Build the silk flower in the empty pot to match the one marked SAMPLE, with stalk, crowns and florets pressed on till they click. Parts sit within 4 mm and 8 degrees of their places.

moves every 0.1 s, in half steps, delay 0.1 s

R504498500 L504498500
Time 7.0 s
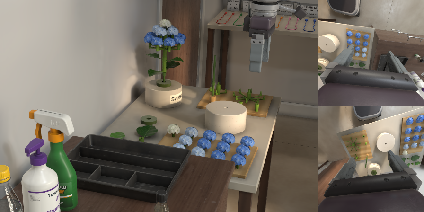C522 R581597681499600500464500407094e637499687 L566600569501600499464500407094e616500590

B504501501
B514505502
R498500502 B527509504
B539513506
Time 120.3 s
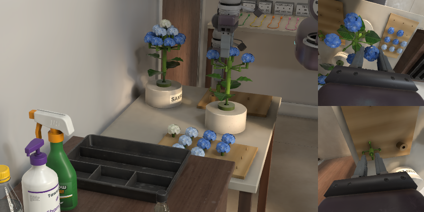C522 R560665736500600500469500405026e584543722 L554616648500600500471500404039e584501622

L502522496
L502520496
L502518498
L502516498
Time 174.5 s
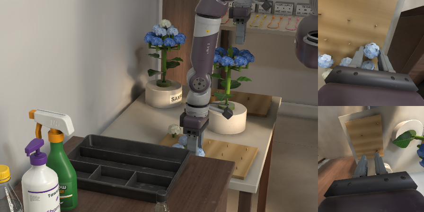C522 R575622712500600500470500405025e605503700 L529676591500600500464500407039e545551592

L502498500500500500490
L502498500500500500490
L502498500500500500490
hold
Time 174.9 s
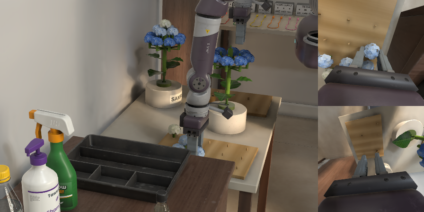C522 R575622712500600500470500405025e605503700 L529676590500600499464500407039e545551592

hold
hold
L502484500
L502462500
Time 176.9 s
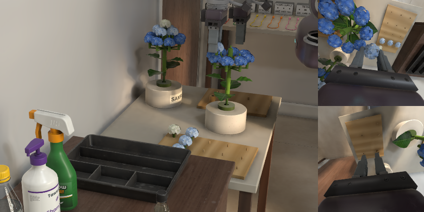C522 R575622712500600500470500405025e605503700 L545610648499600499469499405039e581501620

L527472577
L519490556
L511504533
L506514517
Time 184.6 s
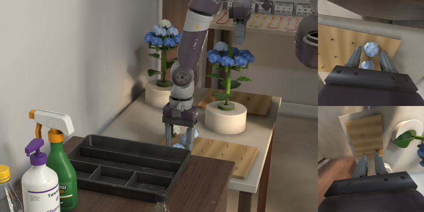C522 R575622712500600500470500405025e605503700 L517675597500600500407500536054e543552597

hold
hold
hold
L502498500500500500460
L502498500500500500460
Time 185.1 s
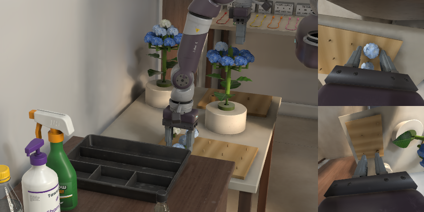C522 R575622712500600500470500405025e605503700 L517676597500600500407500536054e543554597

L502498500500500500460
L502498500500500500490
L502498500500500500490
L502498500500500500490
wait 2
L500486500
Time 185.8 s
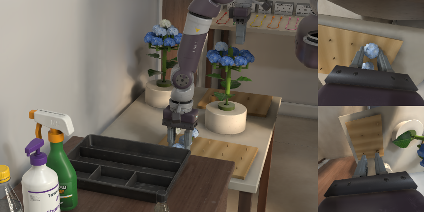C522 R575622712500600500470500405025e605503700 L517676598500600500407500536039e543554597

L500464500
L502446500
L504438500
L507438507
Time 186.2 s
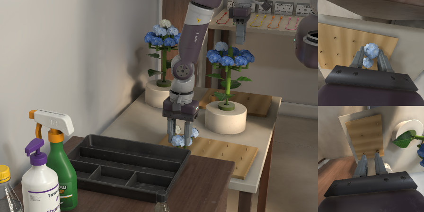C522 R575622712500600500470500405025e605503700 L517668598499600500407499536039e544547597

L512440517
L521436534
L535426554
L546416567500498498500
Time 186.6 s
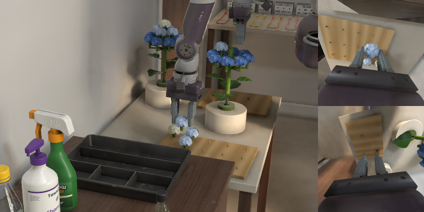C522 R575622712500600500470500405025e605503700 L520654603499600500407499536039e548535600

L551412575
L552414580500498498500
L554416582
L556414586502496498500
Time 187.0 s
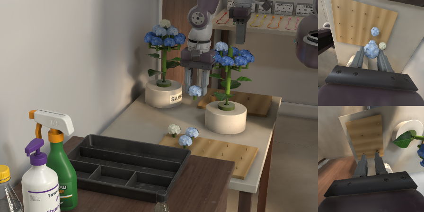C522 R575622712500600500470500405025e605503700 L531635620499600499406499535039e560518610

L556416584502496496500
L556418586
L556422586502498496500
L558422588
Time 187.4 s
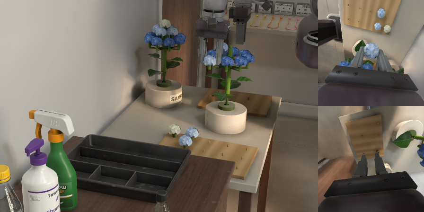C522 R575622712500600500470500405025e605503700 L542617639499600499406499533039e576504618

L560426588500498496500
L558436588
L554448584502498498500
L547468571502498498500
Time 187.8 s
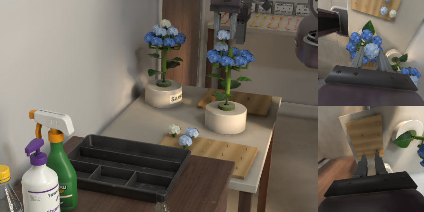C522 R575622712500600500470500405025e605503700 L554602658499600499405499531039e588497622

L537492554
L526510539
L518524524
L513532513
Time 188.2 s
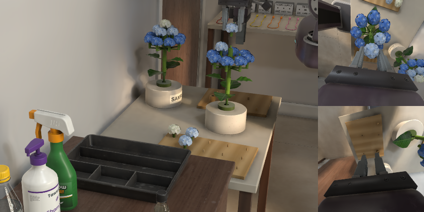C522 R575622712500600500470500405025e605503700 L561601669500600499405500531039e592498627

L506532505
L504526500
hold
hold
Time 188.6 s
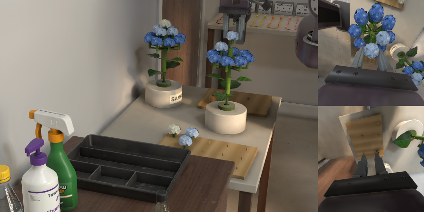C522 R575622712500600500470500405025e605503700 L562608670500600500405500530039e590501631

L500498498
hold
L502504498
L504512498
L502518498
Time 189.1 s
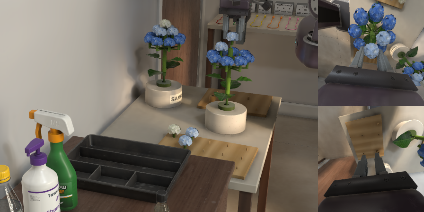C522 R575622712500600500470500405025e605503700 L562608670500600500405500530039e590501631

L502518498
L502516498
L502516498
L500512498
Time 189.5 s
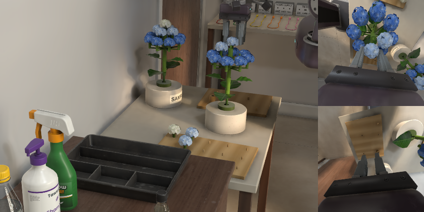C522 R575622712500600500470500405025e605503700 L562613670500600500405500531039e589503633

L500506498
hold
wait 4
L502498496
hold
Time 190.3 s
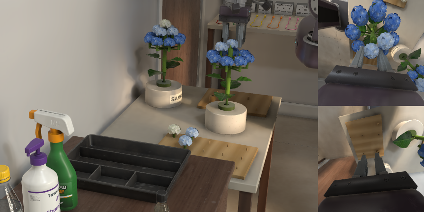C522 R575622712500600500470500405025e605503700 L562614670500600500405500531039e588504634

L500498496
hold
hold
L502502496
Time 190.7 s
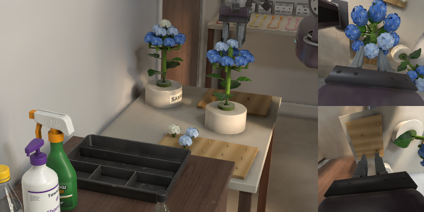C522 R575622712500600500470500405025e605503700 L562614670500600500405500531039e588504634

L502508496
L500516496
L500518496
L502518496
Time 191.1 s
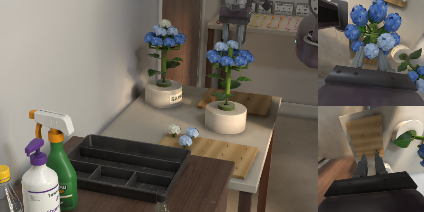C522 R575622712500600500470500405025e605503700 L562615671500600500405500531039e588505634

hold
L501506494
L501498494
L500496496
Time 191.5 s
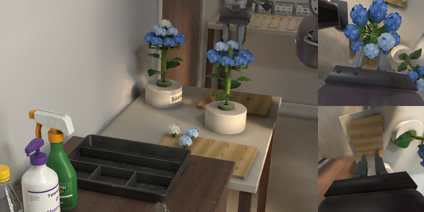C522 R575622712500600500470500405025e605503700 L562615670500600500405500531039e588505634

hold
hold
L502496496500498500515
hold
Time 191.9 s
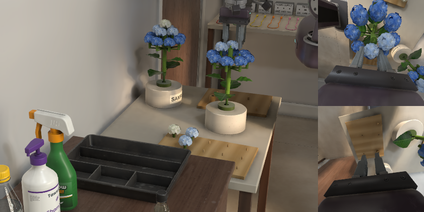C522 R575622712500600500470500405025e605503700 L562615670500600500405500530042e588505634

hold
L500498498
hold
hold
L502488498
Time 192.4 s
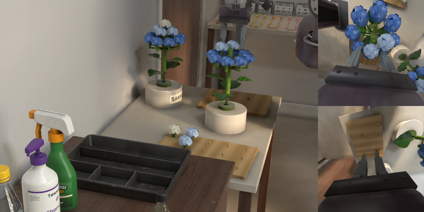C522 R575622712500600500470500405025e605503700 L562615670500600500405500530054e588505634

L502470498
L500458498
L500458496
L495466487
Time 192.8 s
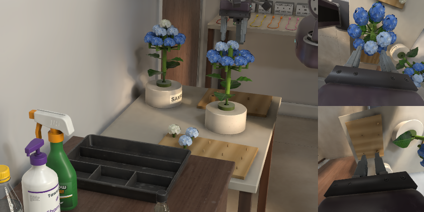C522 R575622712500600500470500405025e605503700 L562608670500600500405500530054e590502631

L488476477
L478490462498502500500
L465500446
L453510427
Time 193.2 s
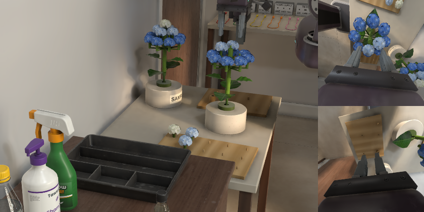C522 R575622712500600500470500405025e605503700 L558604664500600500405500530054e590499627

L442520412500502500500
L437528405
L437536403500502502500
L439542406
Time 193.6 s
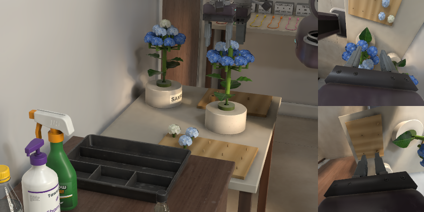C522 R575622712500600500470500405025e605503700 L545610645501600501405501532054e583499620

L443550410498502502500
L446560416498504504500
L448570420
L453582425498502502500
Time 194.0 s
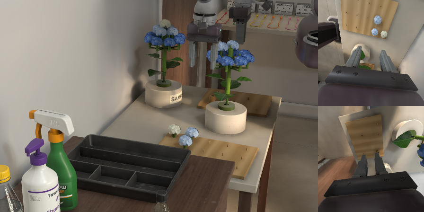C522 R575622712500600500470500405025e605503700 L533622626501600501406501534054e571506613

L458592434498502502500
L467600446
L474608457500502504500
L483612470500504504500
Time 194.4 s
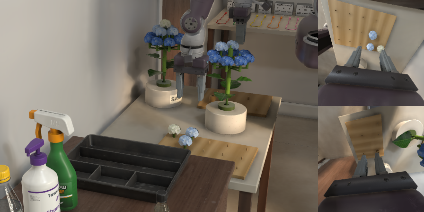C522 R575622712500600500470500405025e605503700 L524643613501600500406501535054e556521608

L490616481
L495604489
L500588496
L502568498
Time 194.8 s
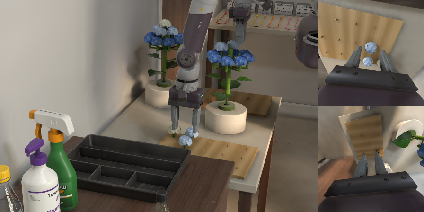C522 R575622712500600500470500405025e605503700 L522667609501600500407501536054e547542606

L502546500
L502526500
L502510500
hold
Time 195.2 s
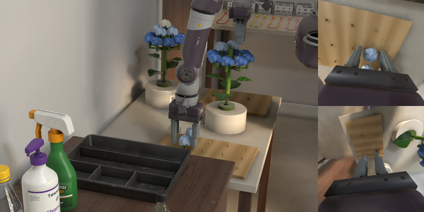C522 R575622712500600500470500405025e605503700 L522676609500600500407500536054e544552606

hold
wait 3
L502498502
hold
hold
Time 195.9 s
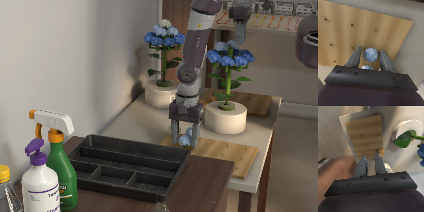C522 R575622712500600500470500405025e605503700 L522676609500600500407500536054e544553606

hold
L502498500500500500460
L500498500500500500460
L500498500500500500460
hold
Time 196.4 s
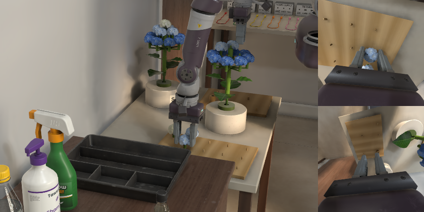C522 R575622712500600500470500405025e605503700 L522676609500600500407500536039e544553606

hold
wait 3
L502488498
L502466498
L502438500
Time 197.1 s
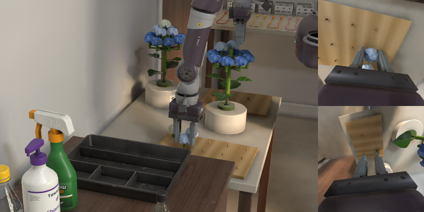C522 R575622712500600500470500405025e605503700 L522674609500600500407500536039e545552606

L504412500
L508392505
L511380513498498498500
L520380524
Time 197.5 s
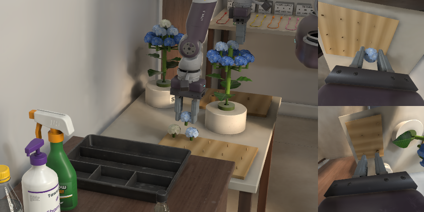C522 R575622712500600500470500405025e605503700 L523653610499600500407499536039e549535606

L531386533500498496500
L540392544500496496500
L549402555500496498500
L558414566
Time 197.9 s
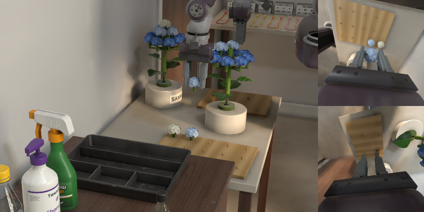C522 R575622712500600500470500405025e605503700 L529629618499600499406499534039e562514609

L565424575500498496500
L568432581500496496500
L572438586502496496500
L570446581
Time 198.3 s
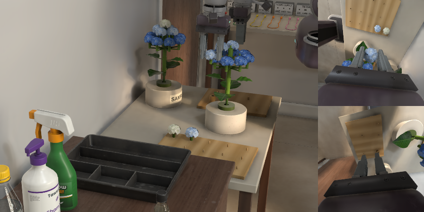C522 R575622712500600500470500405025e605503700 L543613635499600499405499531039e578501615

L565456571502498496500
L553470557
L538486542
L522502526
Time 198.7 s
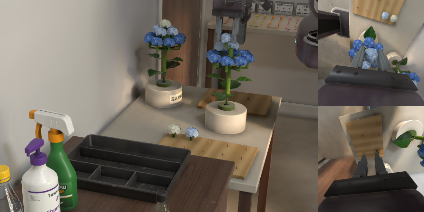C522 R575622712500600500470500405025e605503700 L555605650499600500405500530039e589496618

L511514511
L506516503
hold
hold
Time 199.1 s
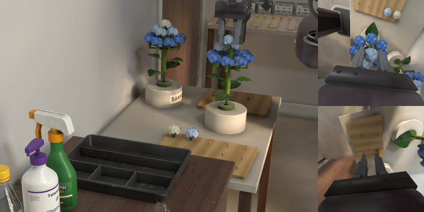C522 R575622712500600500470500405025e605503700 L556607653500600500405500530039e589498621

hold
hold
L502508498
L504518496
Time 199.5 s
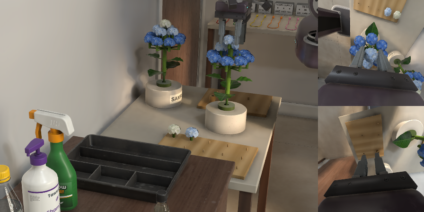C522 R575622712500600500470500405025e605503700 L557608652500600500405500530039e589498621

L504522496
L502520498
L502518498
L502516498
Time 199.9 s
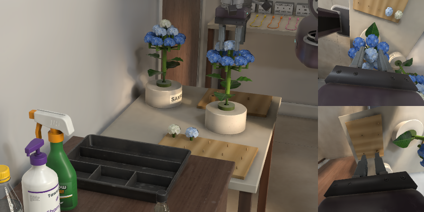C522 R575622712500600500470500405025e605503700 L557612652500600500405500530039e587500623

hold
hold
hold
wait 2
L500504498
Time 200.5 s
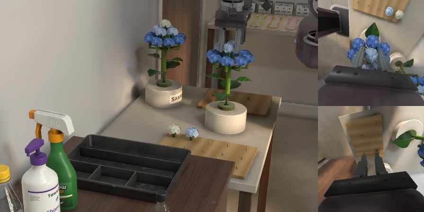C522 R575622712500600500470500405025e605503700 L557614652500600500405500530039e586501624

L500510498
L502514498
L502516498
L502518498
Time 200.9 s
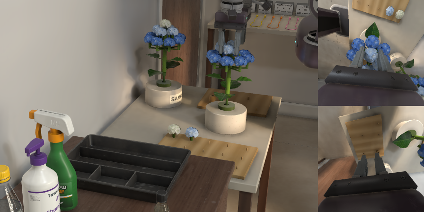C522 R575622712500600500470500405025e605503700 L557616652500600500405500530039e585502624

L500514498
L500506498
L500496498
hold
